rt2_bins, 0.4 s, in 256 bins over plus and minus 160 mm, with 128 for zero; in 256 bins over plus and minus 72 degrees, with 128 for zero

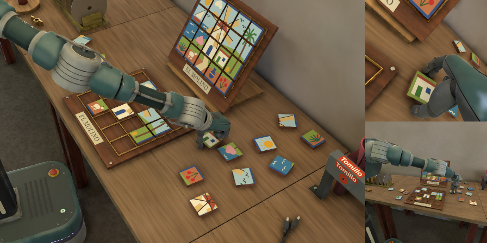R 638 -443 834, 1 2 -100, 95 31 1, 72, tips 15 3 124, 24 90 125, 7 90 125, -10 40 66, -22 39 60. Base. Camera 203 -1277 1848, 27 65 -71, 93 -37 1

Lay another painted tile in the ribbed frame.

0 128 128 132 128 128 128 115 128 137 128 128 118 128 128 119 128 128 128 128 128 128 128 128 128 128
